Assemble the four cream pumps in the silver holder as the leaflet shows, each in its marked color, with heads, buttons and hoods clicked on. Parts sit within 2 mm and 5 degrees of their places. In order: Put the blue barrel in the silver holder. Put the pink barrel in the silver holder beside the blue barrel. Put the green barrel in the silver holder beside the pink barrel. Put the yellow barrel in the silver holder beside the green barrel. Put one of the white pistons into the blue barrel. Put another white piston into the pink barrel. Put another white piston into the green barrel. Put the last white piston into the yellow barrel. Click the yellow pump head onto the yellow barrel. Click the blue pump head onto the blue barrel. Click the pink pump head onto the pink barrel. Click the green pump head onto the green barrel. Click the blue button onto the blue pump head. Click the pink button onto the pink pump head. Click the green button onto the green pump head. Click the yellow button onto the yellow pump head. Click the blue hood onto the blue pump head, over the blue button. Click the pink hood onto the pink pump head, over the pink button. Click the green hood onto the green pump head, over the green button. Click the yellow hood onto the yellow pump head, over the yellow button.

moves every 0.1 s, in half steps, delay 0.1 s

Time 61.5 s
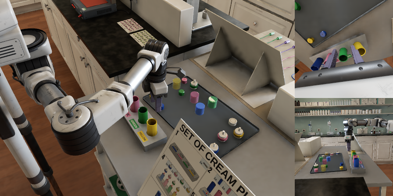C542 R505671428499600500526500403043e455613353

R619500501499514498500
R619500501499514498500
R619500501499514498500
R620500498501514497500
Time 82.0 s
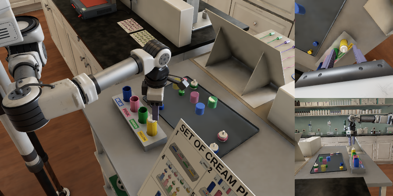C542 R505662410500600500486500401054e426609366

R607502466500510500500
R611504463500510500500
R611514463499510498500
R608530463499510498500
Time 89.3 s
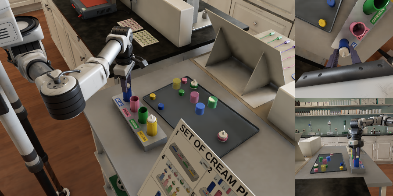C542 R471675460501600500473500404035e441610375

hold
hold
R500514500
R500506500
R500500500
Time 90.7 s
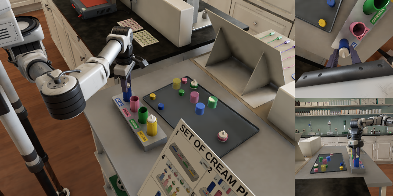C542 R471674460500600500472500404037e441609375

hold
hold
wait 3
R500484500
R500466500
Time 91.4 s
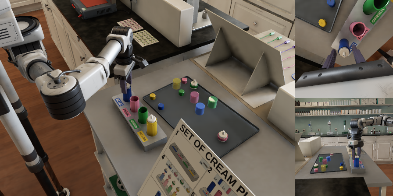C542 R471674460500600500472500404050e441609375

R503446498
R508440497500500500504
R523454487
R540476477
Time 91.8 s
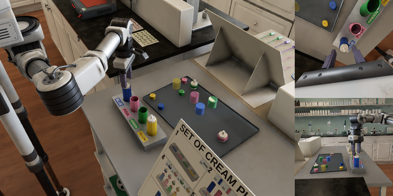C542 R472664459500600500473500404051e440604375

R564492463
R582498454
R592502447
R597502443
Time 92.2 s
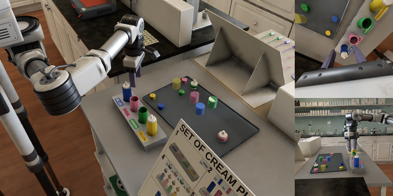C542 R486662452500600500472500404054e439606374

R601502443
R601500443
R600502444
R600500441
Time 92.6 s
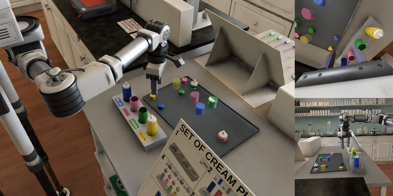C542 R506662440500600500472500404054e443608376

R601502443
R601502443
R600502444
R601504443
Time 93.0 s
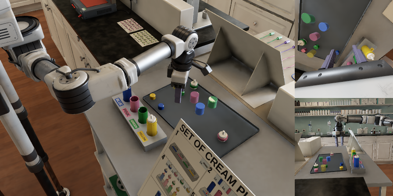C542 R526662429500600500472500404054e450610382

R600516444500500500500
R596530446
R590550451
R583564455
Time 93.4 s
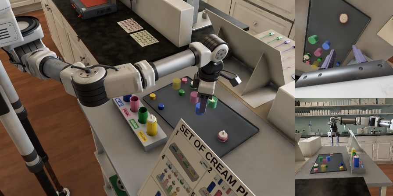C542 R545666417499600501472500404054e461614392

R571572461
R559574469
R538558481
R522538490
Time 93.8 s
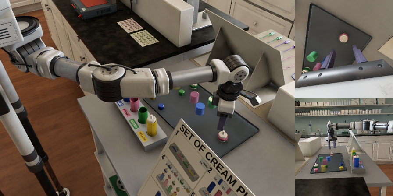C542 R558680410499600501472500404054e469622403

R509518496
hold
hold
hold
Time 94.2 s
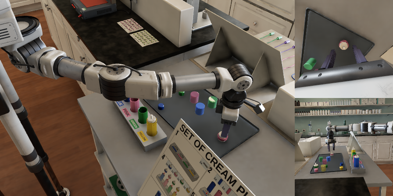C542 R560683409500600500472500404054e470623405

hold
R501522502
R501542502
R501550502
R500538500500500500471
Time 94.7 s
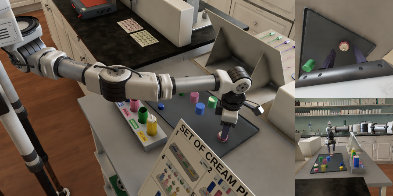C542 R560688409500600500472500404054e470626405

R499524498
R499516498
hold
hold
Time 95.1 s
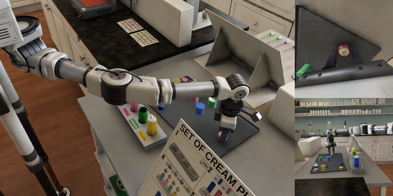C542 R560693409500600500472500404035e470628405

R500504500500500500490
R500504500500500500490
R500504500500500500490
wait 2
R491486504
R478466510
R459436518
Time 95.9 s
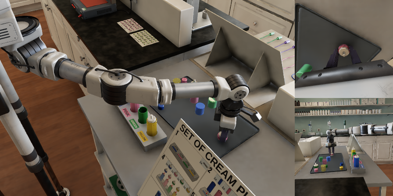C542 R559691410500600500472500404034e468626402

R444418524
R431410530
R422416534
R411434539
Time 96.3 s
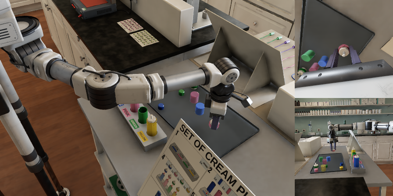C542 R548676415501600500472500404034e459617389

R403452542
R395474545
R392490547
R390498548
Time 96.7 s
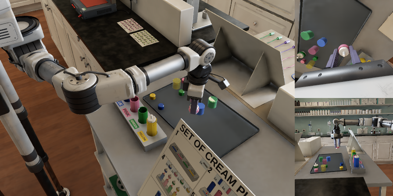C542 R528668423501600500472500404034e447612378

R390500548
R390500548
R390500548
R391498550
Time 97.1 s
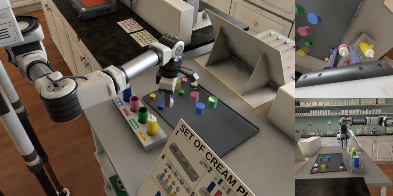C542 R503668434501600500472500404034e437610372

R393498549
R404500544
R418500536500500500500e480504489
R442504525e488506493
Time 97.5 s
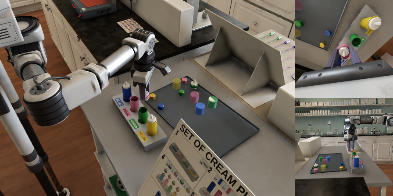C542 R486668442500600500472500404034e431609369

R465506516
R486504507
hold
R500500500
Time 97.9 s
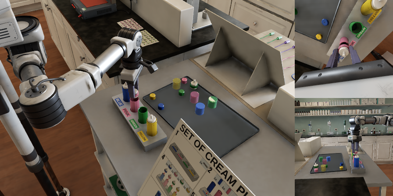C542 R479668445500600500472500404034e430610368

hold
hold
R505506497
R508512494
R507518495
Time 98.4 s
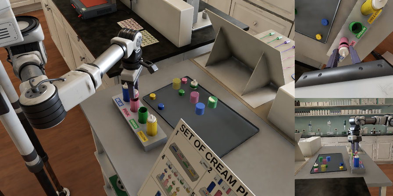C542 R480670444500600500472500404034e430611368

R502518499
R498518501
R500516500
R500516500
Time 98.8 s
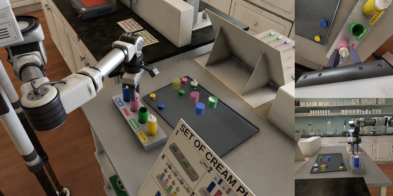C542 R480673444500600500472500404034e431612368

R500514500
R500516500
R500520500
R502524499
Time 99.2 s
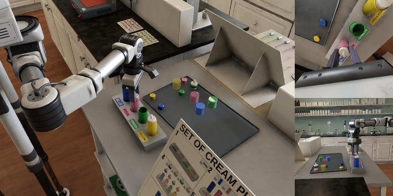C542 R480674444500600500472500404035e431613368

R503524501
hold
hold
R502512499
R500506500
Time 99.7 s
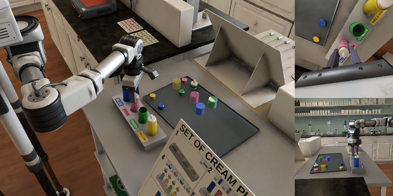C542 R480675444500600500472500404034e431613368

R501500502
R501496502
R502494499
hold
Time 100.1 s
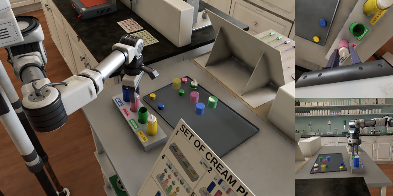C542 R480674444500600500472500404034e431613368

R500498500
hold
hold
R500500500500500500515
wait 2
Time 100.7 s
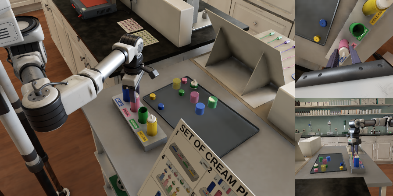C542 R480674444500600500472500404034e431612368

hold
hold
hold
hold
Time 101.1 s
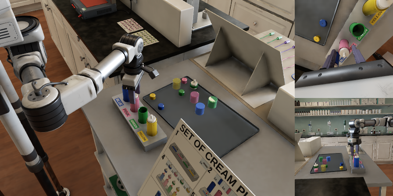C542 R480674444500600500472500404049e431612368

hold
R500484500
R501464502
R508444504
R516440509500496500505
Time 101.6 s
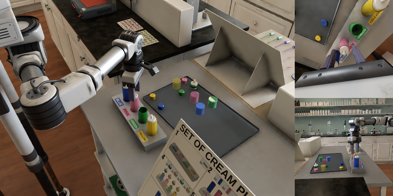C542 R481668444500600500472500404049e431609368

R536458521500492500500
R555482535500486500500
R580498550500482500500
R594500559500478500500
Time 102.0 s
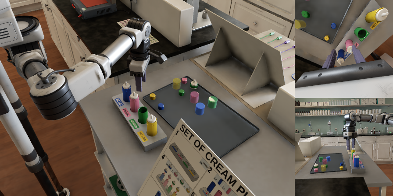C542 R491662450500600500481500402054e441607375

R602500564500476500500
R603502565500476500500
R606502566500476500500
R606504566499476498500
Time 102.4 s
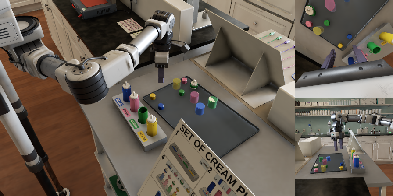C542 R511662464499600500497500400054e459608390

R603514565501476497500
R599528563501476497500
R593548558502478499500
R585564553502480499500
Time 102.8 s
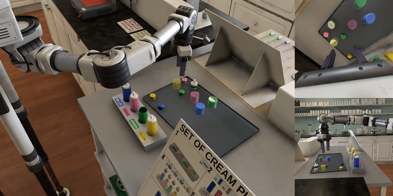C542 R531667476499600500513500401054e471612409

R574578544501482497500
R561578536499486498500
R540562523499490498500
R521540513
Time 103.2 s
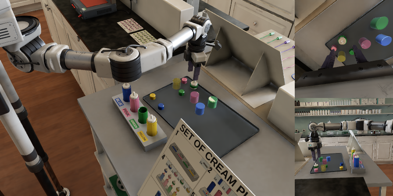C542 R544682484499600500524500403054e477620423

hold
hold
hold
R500502500
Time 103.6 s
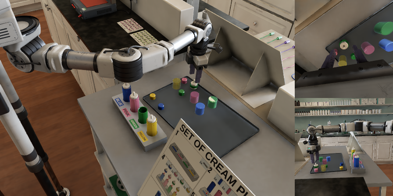C542 R544683484500600500524500403054e478621423

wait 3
R502524499
R503544501
R503552501
R503538501502500499471
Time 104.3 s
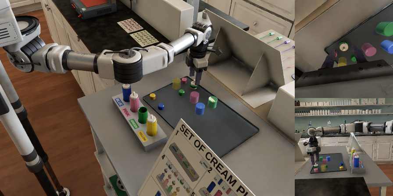C542 R544689485500600500524500403054e478624424

R499524498
R499514498
R500508500
hold
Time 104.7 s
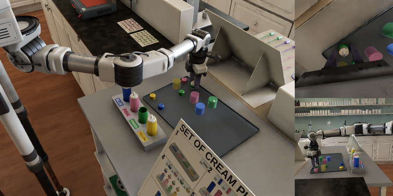C542 R544693484500600501524500403035e478626423

R502504499500500500490
R502504499500500500490
hold
R500504500
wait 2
R498488497
R494470495
R483438482
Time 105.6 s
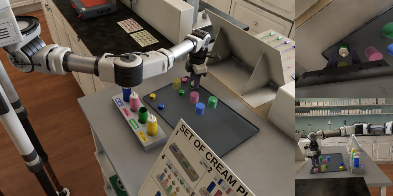C542 R544692484500600500524500403034e477625422

R471416471
R458408456
R448416448
R437434439
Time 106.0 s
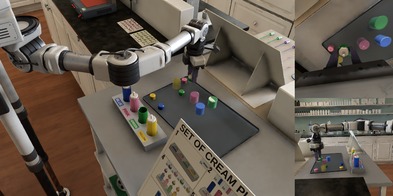C542 R536674476501600501524500403034e473616411

R429452432
R421474423
R419490420
R417500421
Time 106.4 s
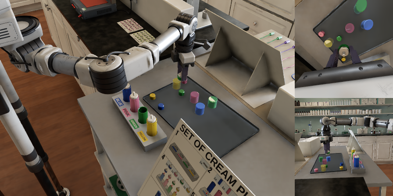C542 R523667464501600500524500403034e461611393

R417500421
R417500421
R419500420
R419502420
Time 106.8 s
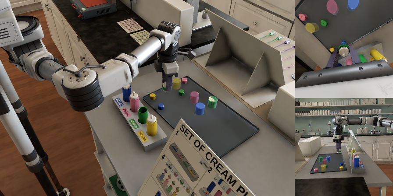C542 R505667446501600500524500403034e445611377

R420500422e408512439
R429500432e412508449
R442500443e426508463
R459504461e447506476
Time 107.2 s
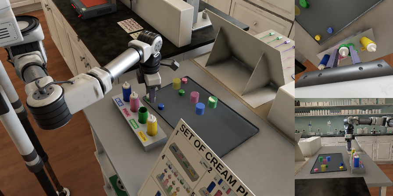C542 R492668433500600500524500403034e428612367

R474506476e469506487
R489506491e487500495
hold
hold
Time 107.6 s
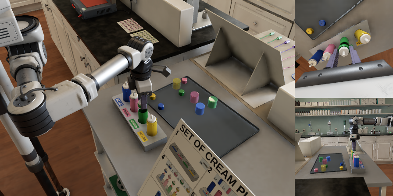C542 R487668429500600500524500403034e423613365

hold
hold
R501506497
R502514496
R502518499
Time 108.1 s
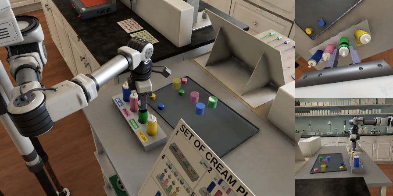C542 R488670428500600500524500403034e423613365

R500520500
R500518500
R500516500
R500514500
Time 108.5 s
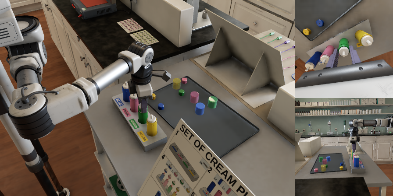C542 R488673428500600500524500403034e423615364

R500512500
R500516500
R500520500
R500524500
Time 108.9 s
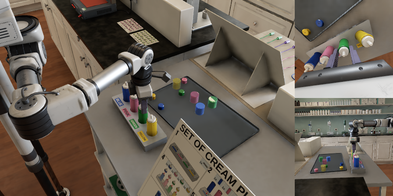C542 R488674428500600500524500403034e424616364

R500524500
hold
hold
R500514500
R500508500
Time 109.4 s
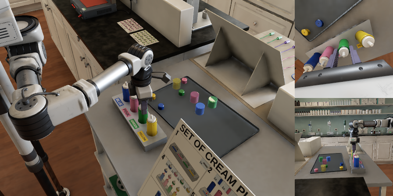C542 R488675428500600500524500403035e424616364

R500502500
R500498500
R500496500
hold
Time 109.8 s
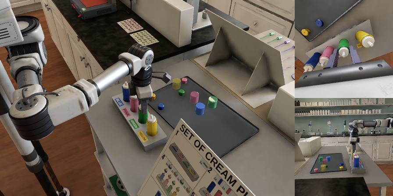C542 R488674428500600500524500403035e424616364

hold
hold
R500500500500500500515
hold
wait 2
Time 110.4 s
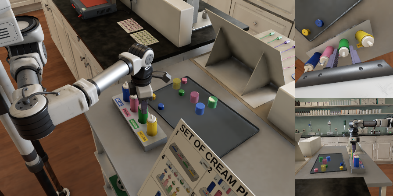C542 R488674428500600500524500403043e424615364

hold
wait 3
R500486500
R500468500
R501448502
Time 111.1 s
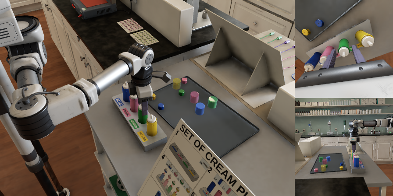C542 R488672428500600500524500403050e423614365

R503442505500502500500
R512454514500508500500
R521476527500514500493
R535494544500522500500
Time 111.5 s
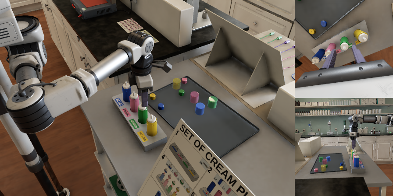C542 R489662430500600500520500402050e426609366

R546502556498530501500
R551516564500536500500
R551532567500536500500
R546554561499532498500
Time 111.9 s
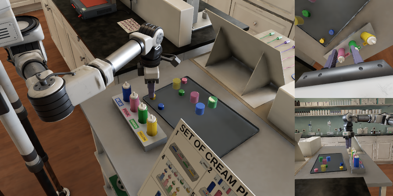C542 R499665443499600500496500400043e441608374

R541572552499528498500
R528580537502520499500
R517574522502512499500
R507554510
